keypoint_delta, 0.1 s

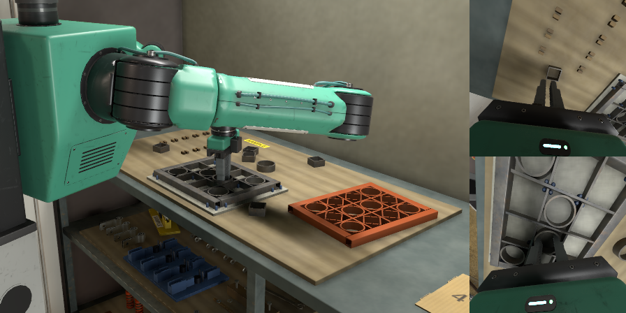R -26 520 1327, 0 100 -1, 36 1 93, 24. L -242 457 1644, 0 100 1, 81 0 -59, 9. Base. Camera 1422, 0 33 94, 100 -1 0

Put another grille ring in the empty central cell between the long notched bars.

R500504500499500496502500504 L500500500503500498496500503 B500500500
